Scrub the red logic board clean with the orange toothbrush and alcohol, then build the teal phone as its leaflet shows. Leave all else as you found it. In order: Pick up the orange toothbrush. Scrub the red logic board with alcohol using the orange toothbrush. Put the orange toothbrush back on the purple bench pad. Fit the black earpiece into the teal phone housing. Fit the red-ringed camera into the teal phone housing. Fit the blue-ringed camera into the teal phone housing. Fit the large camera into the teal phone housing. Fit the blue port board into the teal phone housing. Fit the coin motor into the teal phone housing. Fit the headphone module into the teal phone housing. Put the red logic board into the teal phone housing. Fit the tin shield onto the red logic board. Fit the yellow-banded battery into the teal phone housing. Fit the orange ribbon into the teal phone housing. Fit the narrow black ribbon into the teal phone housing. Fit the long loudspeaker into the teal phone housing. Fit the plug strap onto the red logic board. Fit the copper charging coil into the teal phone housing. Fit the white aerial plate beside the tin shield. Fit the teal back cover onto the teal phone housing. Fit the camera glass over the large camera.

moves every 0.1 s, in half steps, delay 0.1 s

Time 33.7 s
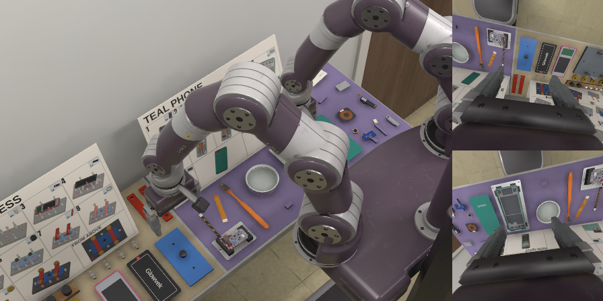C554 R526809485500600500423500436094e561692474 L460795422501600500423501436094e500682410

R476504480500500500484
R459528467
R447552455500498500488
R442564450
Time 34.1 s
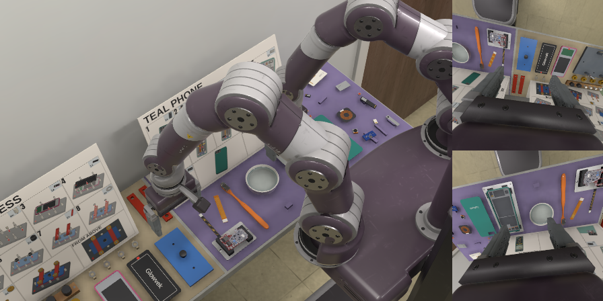C554 R519814480500600500423500436067e557695472 L460795422501600500423501436094e500682410

R440566448500498502489
R440566448
R441566448498498502489
R442566450
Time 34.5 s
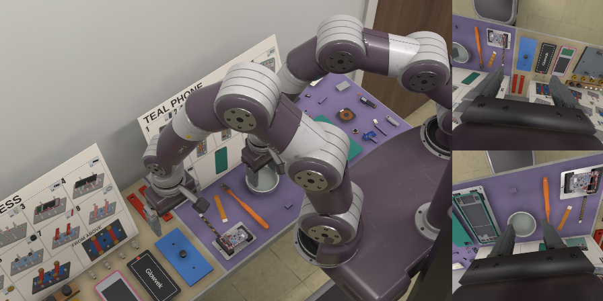C554 R505828468501600501424501435044e544710465 L460795422501600500423501436094e500682410

R447566455
R466556472
R488542488
R499522496
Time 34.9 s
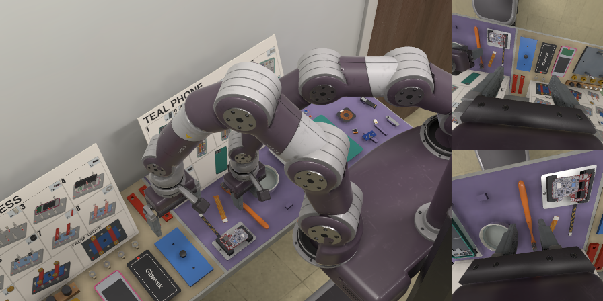C554 R496842461501600500424501435044e536726460 L460795422501600500423501436094e500682410

R502506500
hold
hold
hold
hold
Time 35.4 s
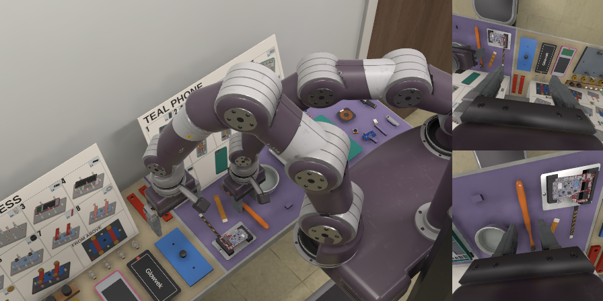C554 R496844460500600500424500434044e535728460 L460795422501600500423501436094e500682410

hold
R504496499
hold
R504498499
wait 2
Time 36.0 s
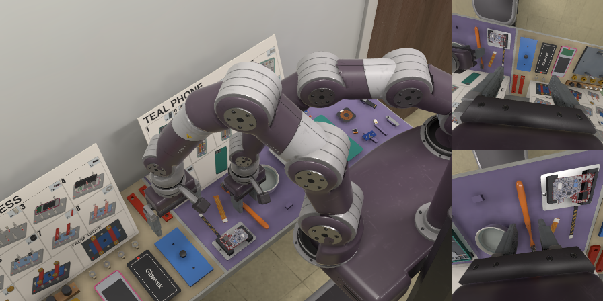C554 R496843460500600500424500434044e535728460 L460795422501600500423501436094e500682410

R504510497500498500481
R506520497
R506518497500498500500
R504512497
